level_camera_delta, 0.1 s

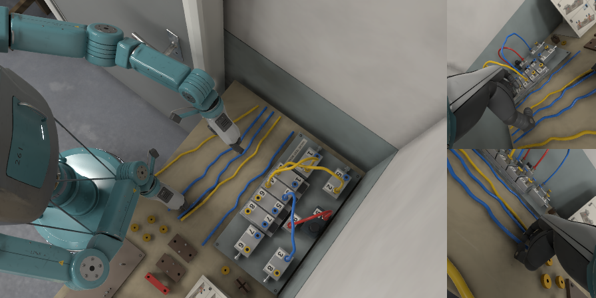R -165 1402 208, 0 100 0, 83 0 -56, 0, tips 18 42 105, 18 58 107, 6 45 64. L -9 1219 349, 0 100 0, -75 0 66, 35, tips 15 -12 111, 15 -82 112, 6 -44 74. Base. Camera 1406, -1 97 26, 100 1 0

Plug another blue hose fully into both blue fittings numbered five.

R495479494t504524480i506475481m500500499 L494517500500500500499t500500500i500501500m500500500 B500500500
